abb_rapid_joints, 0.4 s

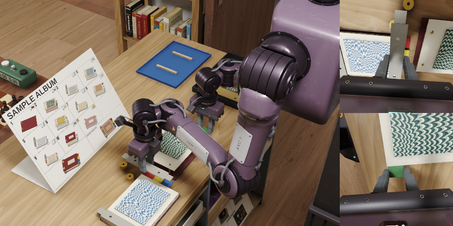R joints -3 2 -19 93 -44 -89 -28, 378 -70 53, 0 0 -100, 100 0 0, 31. L joints 1 9 -20 97 62 -100 139, 418 217 97, -1 0 -100, 0 -100 0, 29. Torso joints 927. Base. Camera -227 1034 1204, 43 -63 -65, -83 -56 0
T_ROB_R: MoveAbsJ [-3.5,1.7,-18.6,93.3,-43.9,-89.4,-27.6], vmax, fine, tool0;
T_ROB_R: g_MoveTo 31.1;
T_ROB_L: MoveAbsJ [0.9,9.5,-20.2,97.2,62.3,-100.4,138.6], vmax, fine, tool0;
T_ROB_L: g_MoveTo 28.8;
Set_torso [926.7];
Set_base [0.0,0.0,0.0];

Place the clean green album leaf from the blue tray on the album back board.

T_ROB_R: MoveAbsJ [-2.8,3.0,-20.0,91.7,-43.2,-87.2,-26.9], vmax, fine, tool0;
T_ROB_R: g_MoveTo 0.0;
T_ROB_L: g_MoveTo 0.0;
Set_base [-0.1,-0.1,0.0];
